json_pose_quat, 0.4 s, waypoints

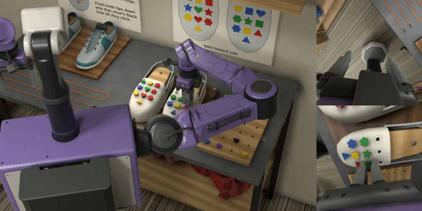R 422 -384 90, 0 0 -100, 83 -56 0, 16. L 439 175 247, 0 0 -100, 0 -100 0, 94. Base. Camera -782 -146 1263, 71 -8 -70, -15 -99 -4
{"right": {"position": [0.422, -0.384, 0.090], "rotation": [0.000, -0.884, -0.468, 0.001], "gripper": 0.016}, "left": {"position": [0.439, 0.175, 0.247], "rotation": [0.000, -1.000, -0.001, 0.000], "gripper": 0.094}, "base": [0.000, 0.000, 0.000]}

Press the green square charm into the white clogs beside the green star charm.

{"right": {"position": [0.421, -0.383, 0.093], "gripper": 0.030}, "left": {"position": [0.439, 0.176, 0.246]}}
